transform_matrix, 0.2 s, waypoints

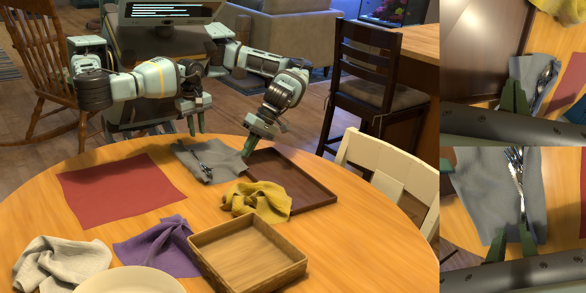R 395 6 90, 7 11 -99, 0 -99 -11, 24. L 532 113 51, 0 -50 -86, -1 -86 50, 2. Base. Camera 1532 -611 717, -75 47 -47, 51 86 5
right matrix: 0.997 0.001 0.073 0.395 -0.008 -0.993 0.115 0.006 0.073 -0.115 -0.991 0.090; gripper: 0.024
left matrix: 1.000 -0.007 0.004 0.532 -0.004 -0.863 -0.505 0.113 0.007 0.505 -0.863 0.051; gripper: 0.002
base: 0.000 0.000 0.000

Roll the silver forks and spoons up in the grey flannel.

right matrix: 0.999 -0.003 0.044 0.427 -0.009 -0.990 0.139 -0.022 0.043 -0.139 -0.989 0.088
left matrix: 1.000 -0.007 0.003 0.532 -0.004 -0.863 -0.505 0.113 0.006 0.505 -0.863 0.051; gripper: 0.003
